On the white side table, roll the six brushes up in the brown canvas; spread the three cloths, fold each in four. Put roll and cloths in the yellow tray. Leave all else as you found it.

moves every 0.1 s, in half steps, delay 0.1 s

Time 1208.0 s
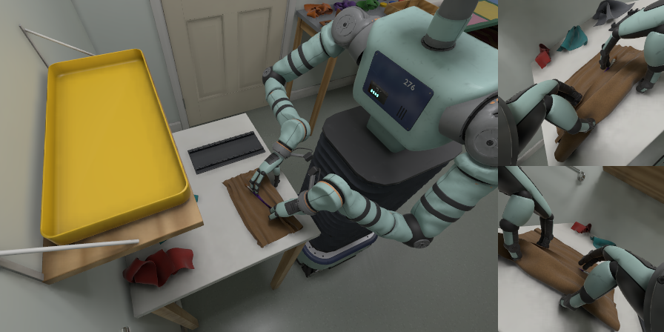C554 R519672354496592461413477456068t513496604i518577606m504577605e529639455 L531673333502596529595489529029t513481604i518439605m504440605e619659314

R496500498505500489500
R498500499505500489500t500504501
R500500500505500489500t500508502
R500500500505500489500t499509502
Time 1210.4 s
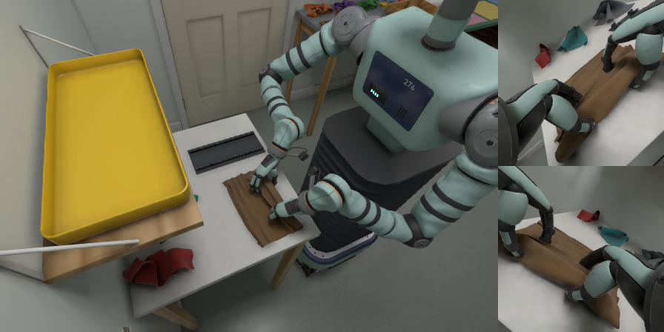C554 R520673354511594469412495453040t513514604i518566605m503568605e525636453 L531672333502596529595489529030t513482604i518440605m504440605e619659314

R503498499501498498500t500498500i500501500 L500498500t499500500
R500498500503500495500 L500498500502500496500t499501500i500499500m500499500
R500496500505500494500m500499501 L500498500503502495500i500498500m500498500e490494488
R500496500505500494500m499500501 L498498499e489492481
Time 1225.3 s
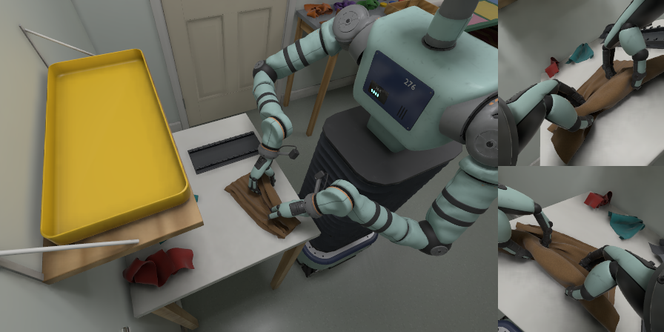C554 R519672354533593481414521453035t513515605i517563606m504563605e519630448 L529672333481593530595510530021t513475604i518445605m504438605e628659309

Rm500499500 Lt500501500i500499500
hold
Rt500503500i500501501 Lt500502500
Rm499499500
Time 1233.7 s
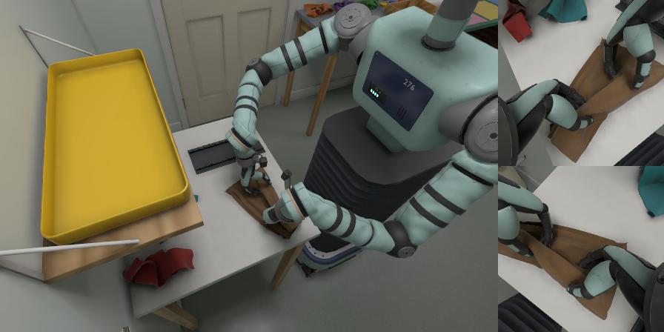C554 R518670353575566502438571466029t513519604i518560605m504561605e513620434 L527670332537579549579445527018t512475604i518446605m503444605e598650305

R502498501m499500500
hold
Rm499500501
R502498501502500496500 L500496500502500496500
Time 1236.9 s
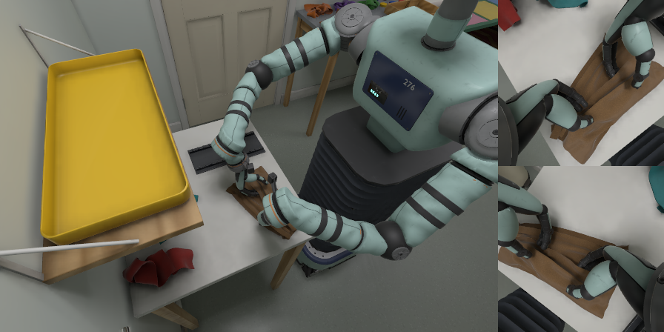C554 R515669352583555507448581471030t513518604i518561605m503561605e513617427 L525669331549569553569432524018t512475604i518446605m503444605e591644302

R495496497t500496500i500503500m500505500 L496496498t500500501i500500501m500501500
R494496499499500502500t500495500i500505500m500507500 L496494498t501497499i500503499m501500500
R494496499496500504500m500507500 L496492498498500504500t500499500i500501500m500501500
R494496499493500510500m500507500 L496492498498500508500
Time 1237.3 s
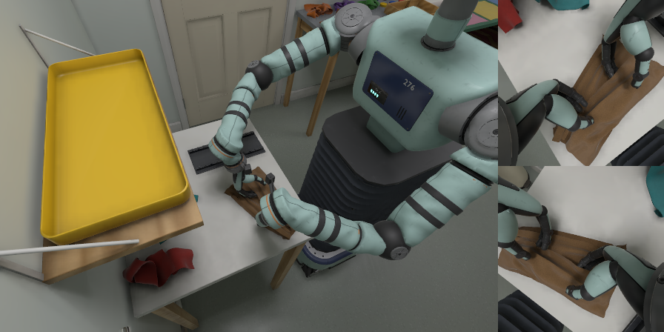C554 R513668351583556507448581471035t513515604i518563605m504563605e513617426 L524669331549569553569432524018t512476605i518446606m503445605e590643302

R494494499490500515500 L498494499499500511500
R494494499488500519500 L499494497498502513500e507510513
R496494500487500522500m500503501 L499494497496502513500
R495492502483500525500m500500501 L499494497495502515500
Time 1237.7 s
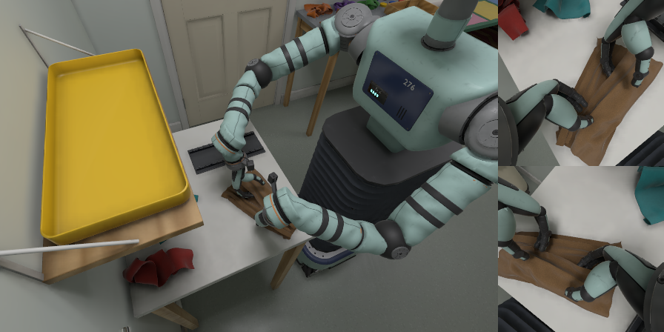C554 R511668351576565503440572466041t513513604i518566605m504569605e512617430 L523668330544573552574438524018t513476604i518446605m503445605e591645303

R497492501483498525500m500497500 L501494498496502516500
R497492501483498525500m500496499 L501494498496502516500
R497494501482500527500 L499494497496502518500
R496494503482500527500m500498500 L499494497496502518500
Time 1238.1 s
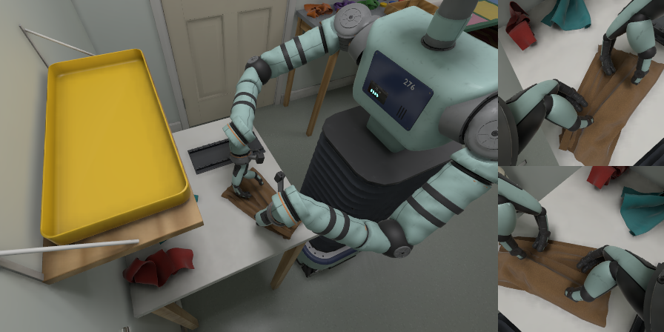C554 R509668350562578495428555457041t513513604i518566605m504567605e513619437 L522668329536580549582448525018t513476604i518446605m503445605e595647304

R496494503483500525500 L501494498496502516500
R499494502487500522500 L501496498497500514500
R502494501488500519500 L501494498498500513500
R499496502490500515500 L503496499499502511500
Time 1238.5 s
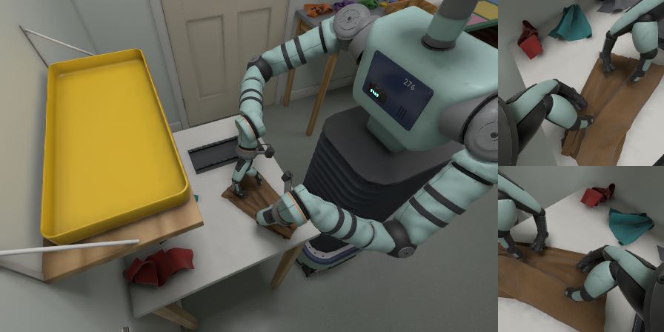C554 R508667350546587484419534452040t513513604i518566605m504566605e514622443 L521667328526585546588460526018t513476604i518446605m503445605e599650305

R499496502492500512500 L502496501498502508500
R502496501495500506500
L502498501499500502500
hold
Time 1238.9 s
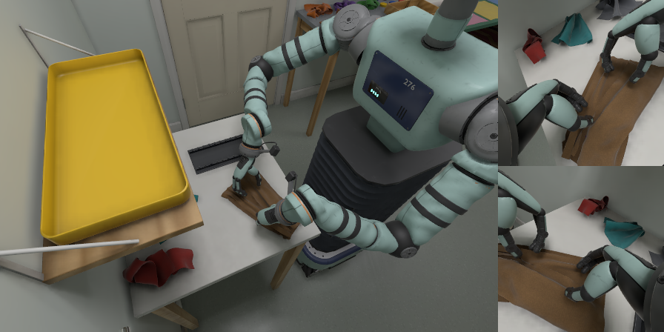C554 R507667350538590479417524450040t513513604i518566605m504565605e516624446 L521667328521587545590465525018t513476604i518446605m503445605e601651305

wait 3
R502498501
hold
hold
R502498501
hold
hold
R498498499499498502500t500502500i500499500m500499500 L499498502501496503500
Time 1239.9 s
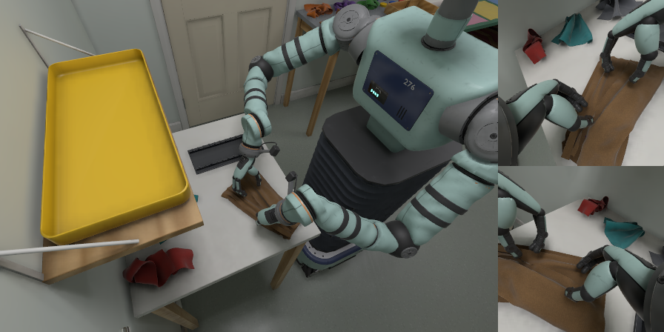C554 R507667350538590479417524450040t513513604i518566605m504565605e516625446 L521667328521587545590465525018t513476604i518446605m503445605e601651305

R496500498496498503500t500507500i499496500m500498500 L499498502501494507500i500501500m500499501
R497500496494500504500t500501500i499500500m500499500 L500500504499492511500i500500499m500500501
R496502496494498504500t500504500i500497500m500498500 L499502506499490511500i500501500m500499500e515514519
R493502496491498504500t500501500m500498500 L498502508501488512500m500501500
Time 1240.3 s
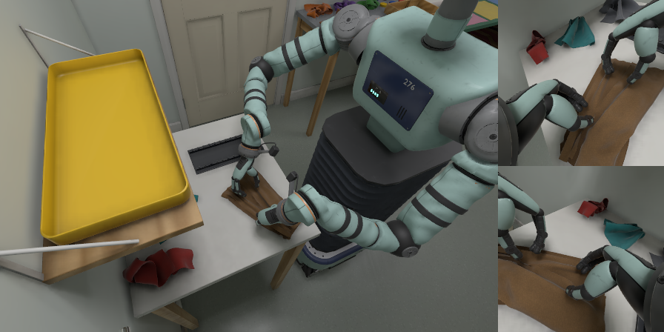C554 R506667350537590477417521449034t513517604i517563605m504564605e516625447 L521667329515588546591469529018t513476604i518446605m503445605e603652306

R493502496491498504500t500502500i500498500m500499500 L496502507500488513500t500499500
R495504497493498505500t500506499i500496499m500498499 L497502505499490515500t500496499i500501499m500502499
R496504498493498505500t500503500i500496500m500496500 L500504504500490513500t500499500i500501500m500501500
R499504497493500505500i500499500m500499500 L500504504498492513500
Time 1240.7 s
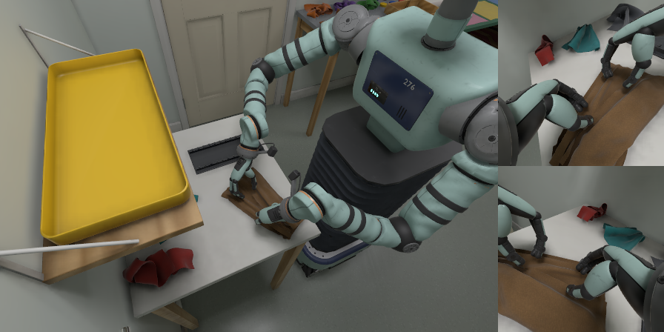C554 R504669349534590472417515446031t513519604i518561605m504562605e518627448 L519669330502589546590478537016t513475604i518447605m503446605e607655310

R498504499494500504500t500499501m500499501 L501502503496496512500i500499501
R500504500496500504500t499500500i500501500 L501504503497498510500
R502504501496500504500t500505499i500497500m500498500 L504504502498498508500
R504504500496500504500t500501500i500501501m500499500 L504504500496500507500
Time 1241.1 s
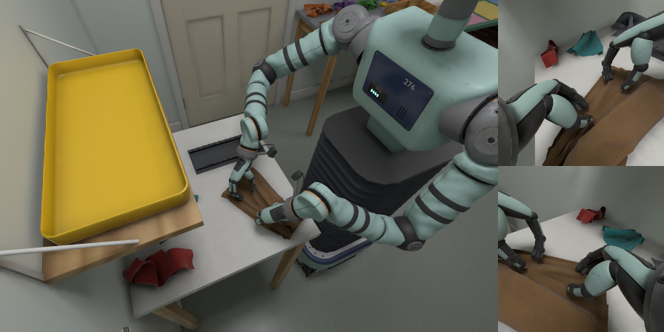C554 R504670348532589469417510445028t513520604i518560605m504561606e519629449 L519670331493589545590487541016t512475604i518447606m503446605e611657311

R504506502496500507500t500504499i500498500m500498499 L502506501496500507500
R504506502496500507500t500497501i500499500m500499500 L502508501497500505500
R502506501497500505500i500499500 L504506502497500505500
R502506501498500504500 L504504502497500505500
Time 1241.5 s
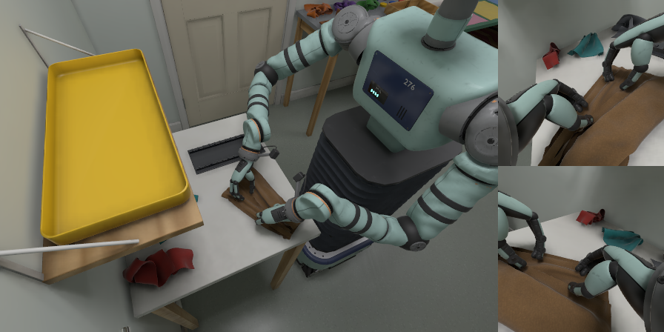C554 R504672348528590466417505445023t513523604i518558605m504559605e521632450 L519672331489590543591492541016t512475604i518446606m503446605e614658312

R502504501498500504500t500499500 L502504501497500505500
R502502501
R502504501499500502500 L502502501499500502500
hold
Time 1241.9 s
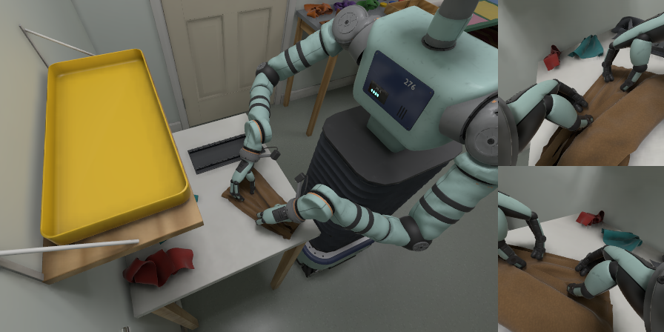C554 R504673348525590465417502445026t513520605i518559605m504558605e522633451 L519673331485590541591496541016t512475604i518446606m503447605e616658312

Rm499501501 L502502501
hold
hold
R503502504501504498500t500499500m499502501 L500502500503502499500t500502500i500499500m500498501
R503502504501506498500i500501500m499503501 Lt500503500i500497499m500496501
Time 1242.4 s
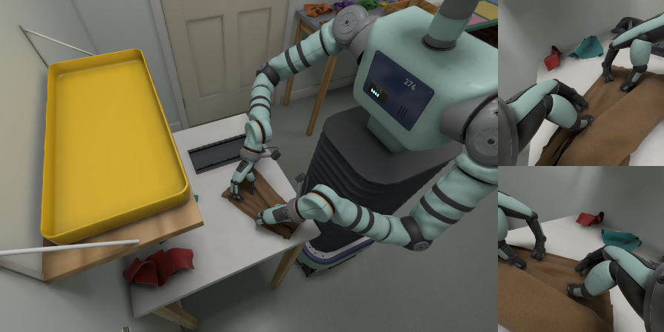C554 R504673348525590464417501445025t513520604i518559605m504558605e522633451 L519673331485590541591497541015t512475604i518446606m503447605e616658312

R501502503501506498500 L500502500501504498500m500495501
R501502503501506498500t500498500i500502500m499503501 L498500499t500502500i500498500m500493502
R501504503501506498500i500501500m499504501 L496500498501502498500t500502500i500498500m500492502
R501504503501508498500i500501500 L496500500501504498500t500503500i500497500m500490502
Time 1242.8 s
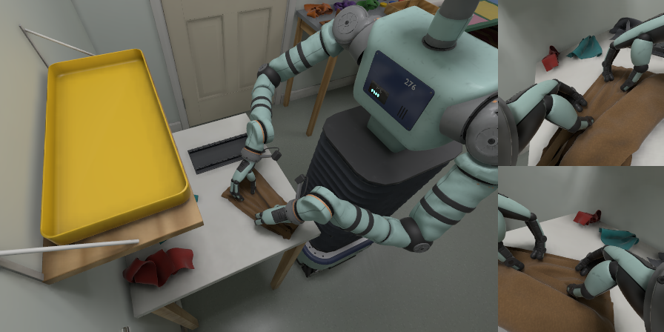C554 R504673348523590463414501449028t512519605i518560605m504559605e523634451 L518673331486590542592496539020t512478604i518444605m504446604e615658311

R502502505501508498500m499504502 Lm500490502
R500502504500506500500t500499500i500501500m499505502 L496500498500502500500t500503500m500490502
R501504503502506501500 L496502498501504498500i500498500m500490502
R501504503503506499500t500499500i500501500m499505502 L496502498501504498500t501503500i500497500m499490502
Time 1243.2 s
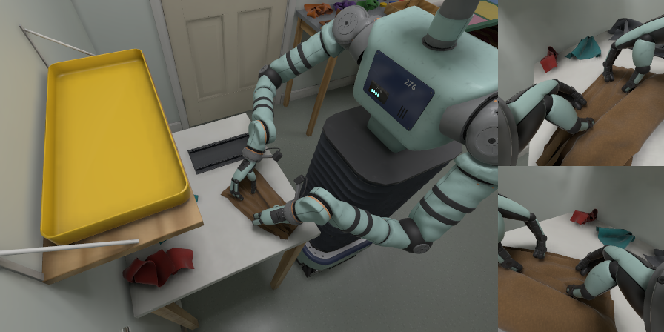C554 R504673349522590461412501453030t512518604i518561605m504560605e525636451 L518673330487590543593496537027t512480604i518441605m504440604e614657310

R500504504501506498500i500501500m499505502 L496502498501504498500m499490502
R500504504501506498500t500498500i500501500m499506501 Lt500503500i500497500m499489502
R500504504501508498500i500501500 L496502500501502498500t500503500m499489502
R498504504501508498500i500501500m498506501 L496502500501504498500t500504500i500497500m499488502
